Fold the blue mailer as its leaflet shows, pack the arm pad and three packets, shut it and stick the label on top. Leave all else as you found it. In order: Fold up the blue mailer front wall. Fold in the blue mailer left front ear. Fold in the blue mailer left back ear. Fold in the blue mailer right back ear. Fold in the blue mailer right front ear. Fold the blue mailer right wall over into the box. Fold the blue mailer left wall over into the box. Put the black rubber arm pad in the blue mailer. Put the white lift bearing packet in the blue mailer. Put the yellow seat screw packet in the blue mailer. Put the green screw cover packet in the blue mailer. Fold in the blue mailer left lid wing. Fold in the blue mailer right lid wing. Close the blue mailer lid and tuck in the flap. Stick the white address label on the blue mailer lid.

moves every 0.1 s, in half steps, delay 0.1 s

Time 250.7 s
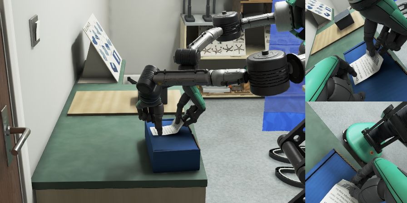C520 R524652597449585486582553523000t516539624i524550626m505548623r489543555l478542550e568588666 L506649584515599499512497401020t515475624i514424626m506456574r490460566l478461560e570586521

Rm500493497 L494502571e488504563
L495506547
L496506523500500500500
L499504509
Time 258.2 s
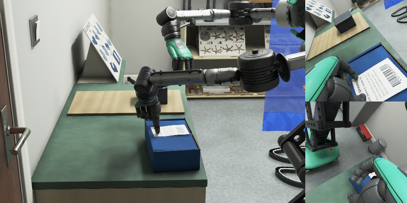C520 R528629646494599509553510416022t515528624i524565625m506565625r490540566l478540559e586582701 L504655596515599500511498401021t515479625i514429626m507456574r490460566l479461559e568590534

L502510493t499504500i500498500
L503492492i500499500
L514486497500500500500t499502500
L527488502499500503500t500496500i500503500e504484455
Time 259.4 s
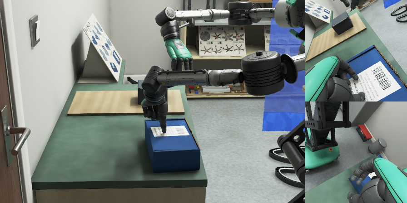C520 R527629645494599509553510416022t515528624i524565625m506565625r490540566l478540559e585582701 L510654596513599499512498401017t515475624i515431625m507456574r490460566l479461559e569589524

L529504504
L518520502
L504524500500500500500
L498514501
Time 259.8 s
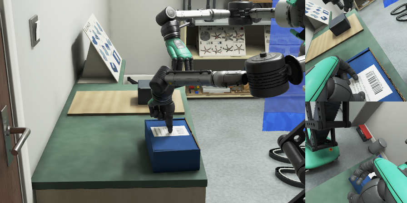C520 R527629645494599509553510416022t515528624i524565625m506565625r490540566l478540559e585582701 L515656597511599499512498401016t516475624i515431625m507456574r490460566l479461559e570589519

L502502499t499500500
L504488500500500500500i500500501
L516482502501500502500e502484482
L531488503500500504500e506480472
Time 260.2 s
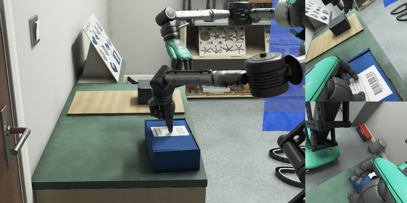C520 R527629645494599509553510416022t515528624i524565625m506565625r490540566l478540559e585582701 L515654597511599499512498401016t515475624i515431625m507456574r490460566l479461559e571588519

L529506504500500504500
L516520502
L504522500
L500514500
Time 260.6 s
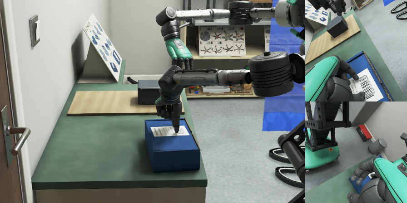C520 R527629645494599509553510416022t515528624i524565625m506565625r490540566l478540559e586582700 L520656598508600499512498401016t515475624i515432625m507456574r490460566l479461559e572587515

L501502497
L504488499498500501500
L516484502499500503500i500499500
L534488504500500504500
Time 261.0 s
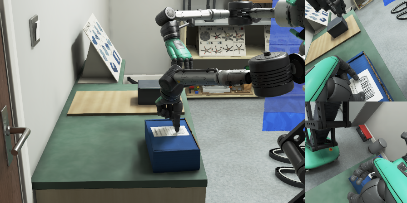C520 R527629645494599509553510416022t515528624i524565625m506565625r490540566l478540559e586582700 L521655598508600499512498401016t515475624i515431626m507456574r490460566l479461559e572587514

L531504503
L516520502e501502497
L507524502
L500514500
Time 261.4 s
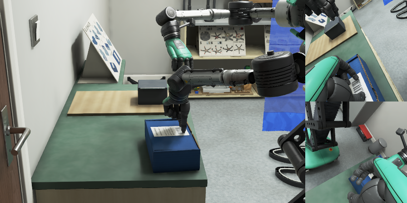C520 R527629645494599509553510416022t515528624i524565625m506565625r490540566l478540559e586582700 L526656598506600499512498401016t515475624i515432625m507456574r490460566l479461559e573585511

hold
hold
hold
L501496497t500505500i499494500
L501476497t500510500i499489500
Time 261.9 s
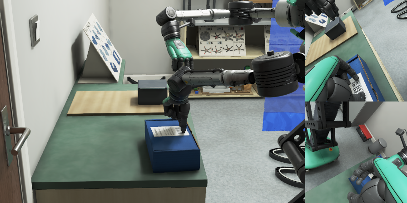C520 R527629645494599509553510416022t515528624i524565625m506565625r490540566l478540559e586582700 L526656598506600499512498401016t515475624i515432625m507456574r490460566l479461559e573585511

L503448490503500503500t500508500
L508430476509498505500i500496500
L513430445512492508500t500501500e535470426
L518442415514486508500e557472405
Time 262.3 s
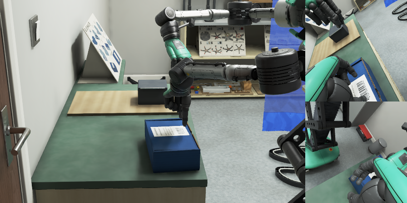C520 R527629646494599508553510416022t515528624i524565625m506565625r490540566l478540559e585582701 L527645595503600503513502401029t515483624i515422625m507456574r490460566l479461559e577580501

L520456398513482506500i500501500e573482401
L520468391512480504500e584490407
L520474391512478504500
L520472391510478505500
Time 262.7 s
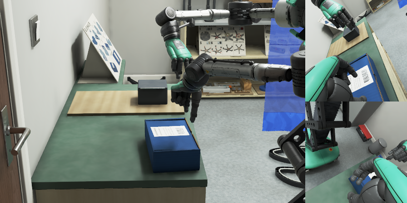C520 R527629645494599509553510416022t515528624i524565625m506565625r490540566l478540559e585582701 L530637576498599512525512404029t515484624i515423625m507456574r490460566l479461559e590577485

L519474394510480505500
L518476403510482505500
L514480420508484503500
L511486440505488502500
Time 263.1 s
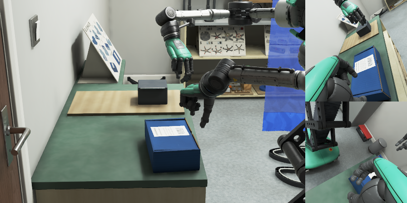C520 R527629645494599509553510416022t515528624i524565625m506565625r490540566l478540559e586582701 L535630552490597520540523411029t515484624i515423625m507456574r490460566l479461559e616577470

L505494468
L501498491
hold
hold
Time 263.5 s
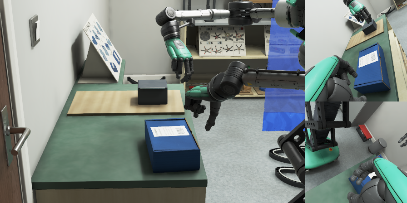C520 R527629645494599509553510416022t515528624i524565625m506565625r490540566l478540559e586582701 L536629546488597522544524413029t515484624i515423625m507456574r490460566l479461559e620576469

R523494508496516500500t500497500i500503500m500504500 L522490496500496500500t500503500i500497500
R547486520489532498500t500492500i500509500m500509500 L548480490502490499500t500508500i500492500
R568480531484546498500t500486500i500514500m500514500 L568472486500486500500t500512500i500488500
R581476537480556497500t500483500i500517500m500517500 L576470485500486500500
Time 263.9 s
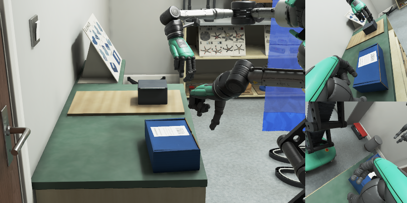C520 R531628647496600505542507410028t515525624i524568625m506569625r490540566l478540559e592582706 L540627545488597522547525415033t515486624i515420625m507456574r490460566l479461559e625575467

R582476539479558495500 L566476487499488498500
R576480535479556495500 L549484489499490498500
R562484527483546496500m500502500 L525492492
R547488520488534496500
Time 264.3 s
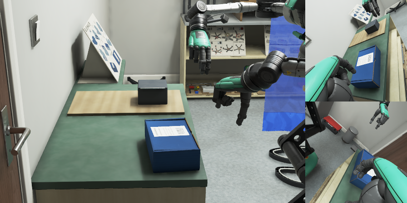C520 R549623655498600492502492400061t515509624i524585625m506585625r490540566l478540559e620577721 L554622542486597520555524420047t515496624i515411625m507456574r490460566l479461559e642573466

R523494510492518497500
hold
L498500501
hold
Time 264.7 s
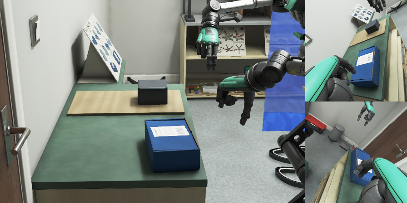C520 R555622657498599486485486402062t515508624i524585625m506586625r490540566l478540559e631573723 L555621542486597520555524420047t515496624i515411625m507456574r490460566l479461559e643572466

hold
hold
R503498501
R503498503 L499498498
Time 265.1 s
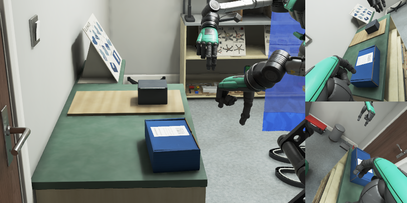C520 R555622657498599486486486402062t515508624i524585625m506586625r490540566l478540559e632572723 L555621542486597520555524420047t515496624i515411625m507456574r490460566l479461559e643572466

hold
hold
hold
hold
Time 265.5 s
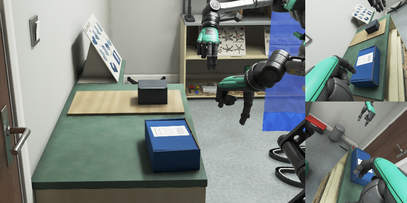C520 R555622658498599486486486402062t515508624i524585625m506586625r490540566l478540559e632572723 L555621542486597520555524420047t515496624i515411625m507456574r490460566l479461559e643572466

hold
hold
hold
hold
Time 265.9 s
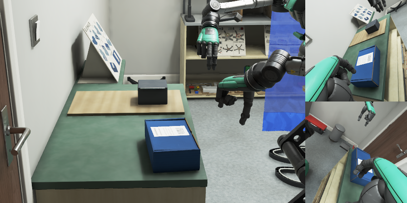C520 R555622658498599486486486402062t515508624i524585625m506586625r490540566l478540559e632572723 L555621542486597520555524420047t515496624i515411625m507456574r490460566l479461559e643572466

hold
hold
hold
hold
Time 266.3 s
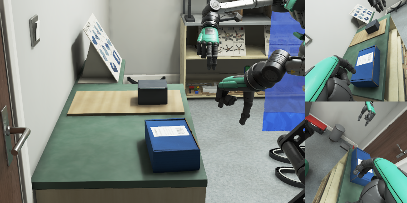C520 R555622658498599486486486402062t515508624i524585625m506586625r490540566l478540559e632572723 L555621542486597520555524420047t515496624i515411625m507456574r490460566l479461559e643572466

done
